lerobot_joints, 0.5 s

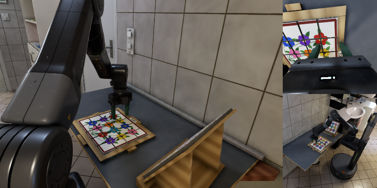R joints -50 60 72 0 48 140, 479 407 42, 0 0 -100, 100 1 0, 65. Torso joints 466. Base. Camera 74 -270 500, 57 72 -40, 79 -61 4
{"j1.pos": -50.5, "j2.pos": 59.8, "j3.pos": 72.4, "j4.pos": 0.2, "j5.pos": 47.7, "j6.pos": 139.7, "grip.pos": 60, "t1.pos": 465.7, "forward.pos": 0.0, "left.pos": 0.0, "turn_left.pos": 0.0}

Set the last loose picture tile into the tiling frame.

{"j1.pos": -50.3, "j2.pos": 50.2, "j3.pos": 71.9, "j4.pos": 0.2, "j5.pos": 57.9, "j6.pos": 139.6, "grip.pos": 60, "t1.pos": 465.7, "forward.pos": 0.0, "left.pos": 0.1, "turn_left.pos": 0.0}
